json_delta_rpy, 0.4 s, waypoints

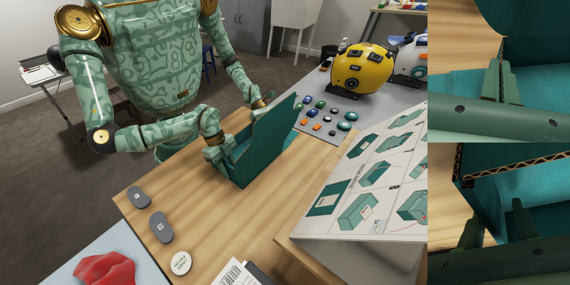R 488 -101 41, 47 -2 -88, 3 100 0, 36. L 519 142 64, 85 -37 -37, -39 -92 2, 2. Base. Camera 769 -422 591, -53 49 -69, 72 69 -7

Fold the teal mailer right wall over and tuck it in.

{"right": {"position": {"x": 0.9, "y": 1.1, "z": -5.0}, "rotation": {"roll": -2.8, "pitch": 0.3, "yaw": -0.5}, "grip": 0.30}, "left": {"position": {"x": -0.2, "y": 0.9, "z": -7.4}, "rotation": {"roll": 0.6, "pitch": -0.8, "yaw": 0.2}, "grip": 0.00}, "base": {"forward": 0.1, "left": 0.0, "turn_left": 0.0}}
